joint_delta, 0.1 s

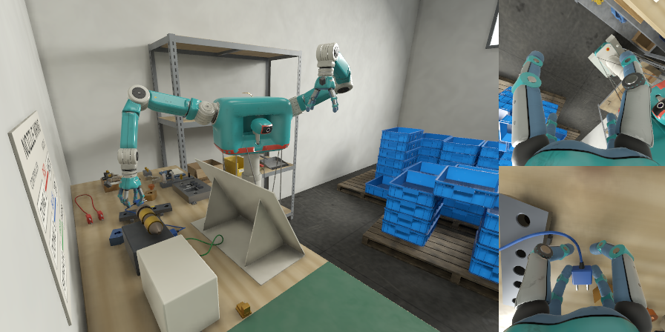R joints 46 111 -102 100 103 -32 -166, 209 -667 34, 3 -8 -100, -93 36 -6, 40, tips 0 -24 123, 25 0 123, 0 29 125, -29 0 125. L joints 108 44 -67 78 -69 108 -28, 466 130 433, 0 0 -100, 0 -100 0, 126, tips 0 73 123, 73 0 123, 0 -73 123, -73 0 123. Torso joints 533. Base. Camera 1299 -544 510, -88 36 -30, 38 92 -1

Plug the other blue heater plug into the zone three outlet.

R514542522526508460488485t500500500i500500500m500486495r514500495 B500500500
